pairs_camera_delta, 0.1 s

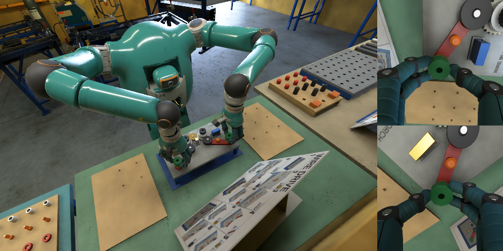R -42 128 621, 7 67 74, 98 10 -18, 21, tips 0 -19 144, 12 20 146, -12 18 146. L 161 39 680, 8 67 74, -47 -63 62, 21, tips 0 20 144, 12 -20 146, -12 -17 146. Base. Camera 650, -7 -67 -74

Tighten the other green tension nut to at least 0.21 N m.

R: position x=+1 y=-2 z=+1 rotation rx=+2.2 ry=+19.8 rz=+21.8 grip=-15 thumb thumb_x=+0 thumb_y=+26 thumb_z=-13 index index_x=+0 index_y=-22 index_z=-9 middle middle_x=+0 middle_y=-21 middle_z=-9 | L: position x=-1 y=+1 z=-1 rotation rx=+0.5 ry=+4.4 rz=+4.8 grip=-15 thumb thumb_x=+0 thumb_y=-25 thumb_z=-12 index index_x=+0 index_y=+21 index_z=-8 middle middle_x=+0 middle_y=+20 middle_z=-8 | base forward=+0 left=+0 turn_left=+0.0
